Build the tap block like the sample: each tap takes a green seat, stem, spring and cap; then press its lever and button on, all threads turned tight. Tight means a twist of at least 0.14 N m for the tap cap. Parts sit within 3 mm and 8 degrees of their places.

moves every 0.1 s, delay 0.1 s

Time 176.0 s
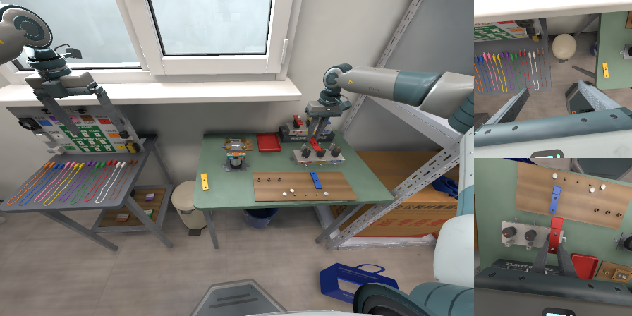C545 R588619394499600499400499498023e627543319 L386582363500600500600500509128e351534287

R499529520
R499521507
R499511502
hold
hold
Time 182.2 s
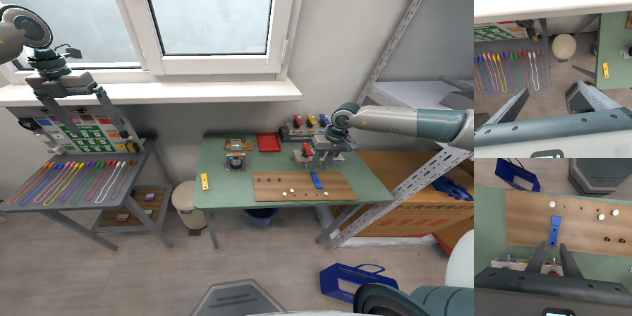C545 R591639365500600501400500505036e645551301 L386582363500600500600500509128e351534287

hold
hold
R500510499
R500520499
R500527499e495507507
R500525500
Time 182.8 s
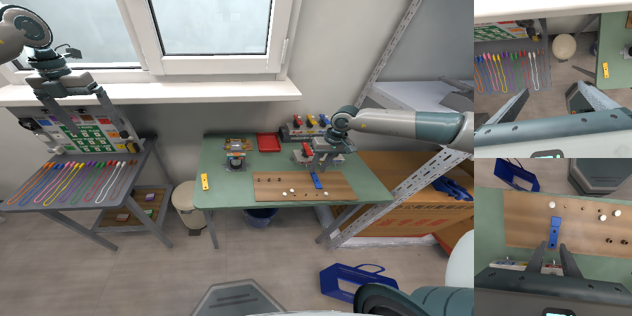C545 R591642364500600500400500505036e644552301 L386582363500600500600500509128e351534288

R500517500
hold
hold
R500500499500500500464
hold
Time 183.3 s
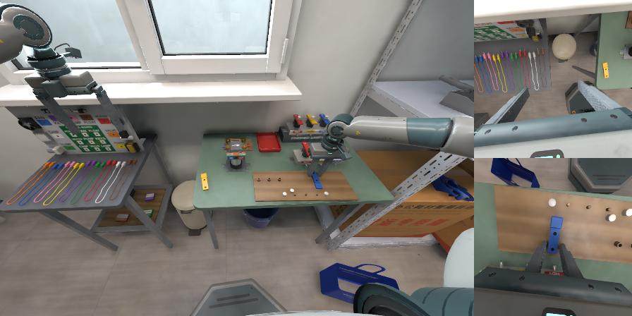C545 R591649365500600500400500505036e643554302 L386582363500600500600500509128e351534287

hold
hold
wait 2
R500486499
R500471499500499500500
R500453499
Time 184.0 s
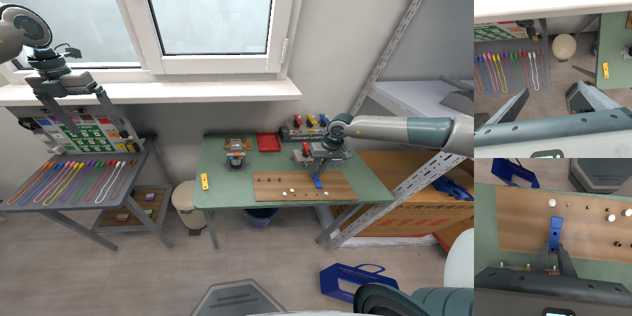C545 R591646364500600500400500505023e644553302 L386582363500600500600500509128e351534287

R501443500
R506446505500499500500
R513456514500498499500
R524472526e495489505
R534484537e491493511
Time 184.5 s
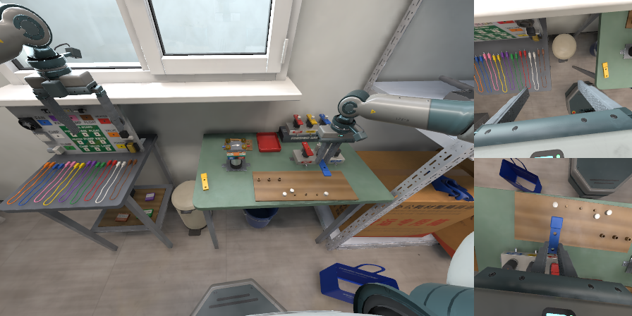C545 R594628367500600500400500503023e645548300 L386581363500600500600500509128e351534288

R541491545500499500500e488495515
R545494549500499500500
R546495550501498500500
R546496550
R545497549501498499500
